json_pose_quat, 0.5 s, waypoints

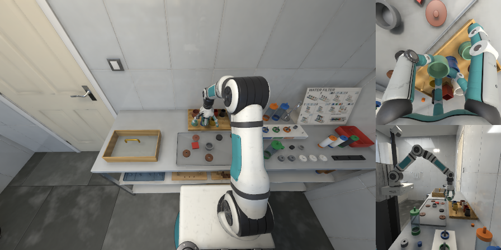R 639 47 113, 0 -1 -100, 99 -16 0, 42, tips 0 -29 146, 89 -29 145, 17 24 146, -17 24 146, -89 -29 145. Base. Camera 20 186 820, 64 -1 -77, -1 -100 0
{"arm": {"position": [0.639, 0.047, 0.113], "rotation": [0.001, 0.761, 0.649, -0.003], "gripper": 0.042, "thumb": [0.000, -0.029, 0.146], "index": [0.089, -0.029, 0.145], "middle": [0.017, 0.024, 0.146], "ring": [-0.017, 0.024, 0.146], "little": [-0.089, -0.029, 0.145]}, "base": [0.000, 0.000, 0.000]}

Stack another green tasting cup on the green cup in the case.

{"arm": {"position": [0.696, 0.117, 0.099], "rotation": [0.001, 0.767, 0.642, -0.001], "gripper": 0.028, "thumb": [0.000, -0.014, 0.139], "index": [0.089, -0.029, 0.146], "middle": [0.009, 0.013, 0.141], "ring": [-0.010, 0.014, 0.140]}}
